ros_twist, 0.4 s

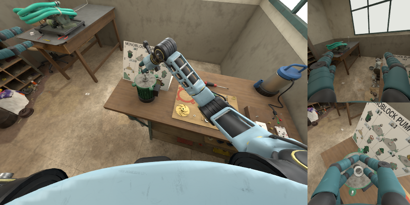R 615 6 282, 54 37 -76, 57 -82 0, 0, tips 19 -5 130, 19 8 130, -19 19 131, -19 -20 131. L 477 427 527, 100 4 -7, 3 -99 -14, 112, tips 19 66 131, 19 -66 131, -19 -66 131, -19 66 131. Base. Camera 123 -3 674, 53 -4 -84, -8 -100 0

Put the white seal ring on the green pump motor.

right_twist: {linear: {x: 0.007, y: 0.015, z: -0.002}, angular: {x: 0.01, y: 0.00, z: -0.02}}
right_gripper: {position: 0.000}
right_thumb: {thumb_x: 0.000, thumb_y: 0.000, thumb_z: 0.000}
right_index: {index_x: 0.000, index_y: 0.000, index_z: 0.000}
right_middle: {middle_x: 0.000, middle_y: 0.000, middle_z: 0.000}
right_ring: {ring_x: 0.000, ring_y: 0.000, ring_z: 0.000}
left_twist: {linear: {x: 0.000, y: 0.000, z: 0.000}, angular: {x: 0.00, y: 0.00, z: 0.00}}
left_gripper: {position: 0.112}
left_thumb: {thumb_x: 0.000, thumb_y: 0.000, thumb_z: 0.000}
left_index: {index_x: 0.000, index_y: 0.000, index_z: 0.000}
left_middle: {middle_x: 0.000, middle_y: 0.000, middle_z: 0.000}
left_ring: {ring_x: 0.000, ring_y: 0.000, ring_z: 0.000}
cmd_vel: {linear: {x: 0.000, y: 0.000}, angular: {z: 0.000}}
